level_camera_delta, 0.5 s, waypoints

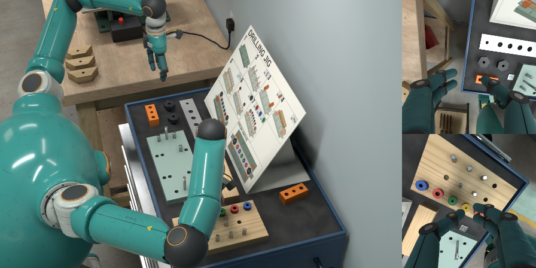R 0 1231 1040, -3 100 -8, -65 -8 -75, 14, tips 0 -16 145, 12 15 146, -12 14 146. L -149 1186 1546, 1 100 1, 37 0 -93, 43, tips 0 31 145, 12 -29 147, -12 -29 147. Base. Camera 1313, -1 69 73, 100 2 0

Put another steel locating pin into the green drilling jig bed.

R505513473499506501501t500500500i500499500 L500500500500500500501t500501500i500500500m500500500 B500500500
